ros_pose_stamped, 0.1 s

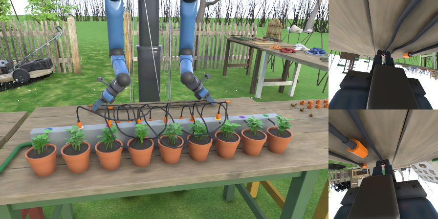R 327 -355 24, 0 -74 -67, 100 0 1, 12. L 341 320 24, 2 74 -67, -100 1 -1, 12. Base. Camera 1506 -200 518, -90 18 -40, 18 98 2
right_pose: {position: {x: 0.3271, y: -0.3549, z: 0.0241}, orientation: {x: 0.649, y: 0.644, z: -0.285, w: 0.287}}
right_gripper: {position: 0.0124}
left_pose: {position: {x: 0.3414, y: 0.3197, z: 0.0244}, orientation: {x: -0.643, y: 0.650, z: 0.282, w: 0.291}}
left_gripper: {position: 0.0124}
base: {forward: 0.0000, left: 0.0000, turn_left: 0.000}

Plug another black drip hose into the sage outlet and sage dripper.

right_pose: {position: {x: 0.3333, y: -0.3533, z: 0.0552}, orientation: {x: 0.678, y: 0.627, z: -0.264, w: 0.280}}
right_gripper: {position: 0.0000}
left_pose: {position: {x: 0.3485, y: 0.3211, z: 0.0556}, orientation: {x: -0.670, y: 0.636, z: 0.258, w: 0.282}}
left_gripper: {position: 0.0003}
base: {forward: 0.0001, left: 0.0000, turn_left: 0.000}
